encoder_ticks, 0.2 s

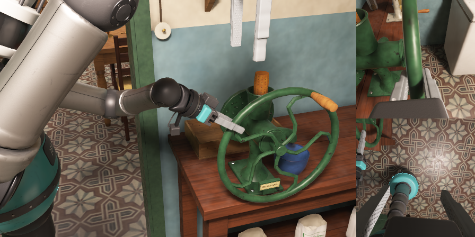R joints 143 6 -136 40 -31 111 -157, 442 -107 584, 0 0 -100, 0 -100 0, 80. L joints 49 34 -50 118 14 -89 55, 533 115 297, 82 3 -56, 2 -100 -2, 20. Torso joints 330. Camera 195 -621 743, 21 86 -46, 97 -25 -3
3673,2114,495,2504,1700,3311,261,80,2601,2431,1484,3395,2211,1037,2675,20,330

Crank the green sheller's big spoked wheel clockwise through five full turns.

3672,2114,495,2504,1700,3311,261,80,2712,2381,1514,3273,2298,1024,2596,0,331
